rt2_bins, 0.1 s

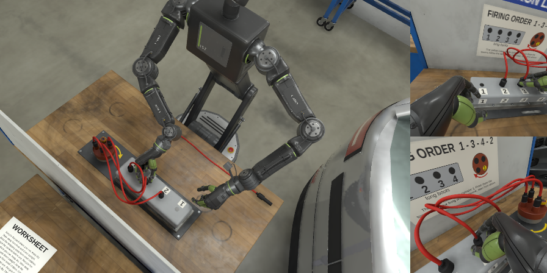R 628 120 124, 54 50 -67, 66 -75 -2, 11, tips 13 28 124, 16 63 126, 7 45 63, -10 43 56, -22 42 51. L 538 317 128, 14 -69 -71, -98 -19 -1, 18, tips 15 -24 124, 15 -70 126, 6 -44 74, -10 -40 66, -21 -39 59. Base. Camera 962 505 1369, -45 -23 -86, -63 77 12

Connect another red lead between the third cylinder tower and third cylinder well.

0 128 128 128 128 128 128 195 128 127 128 128 130 128 128 128 129 128 127 130 128 128 129 128 128 128 128 128 128 209 128 128 128 128 128 128 128 128 128 128 128 128 128 128 128 128 128 128
